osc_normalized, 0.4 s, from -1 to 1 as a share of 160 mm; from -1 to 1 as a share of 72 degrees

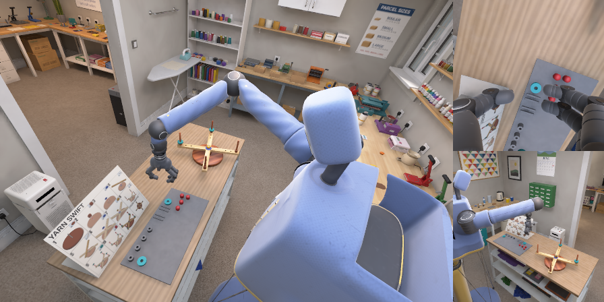R 761 6 164, 1 -1 -100, -81 -59 0, 48, tips 0 -36 159, 15 34 160, -15 34 160. Base. Camera 89 475 1093, 40 -65 -65, -78 -61 13

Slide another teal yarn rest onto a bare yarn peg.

[-0.337, 0.491, -0.114, -0.001, 0.003, 0.132, 0.38, 0.000, 0.000, 0.000, 0.000, 0.000, 0.000, 0.000, 0.000, 0.000, 0.000, 0.000, 0.000]
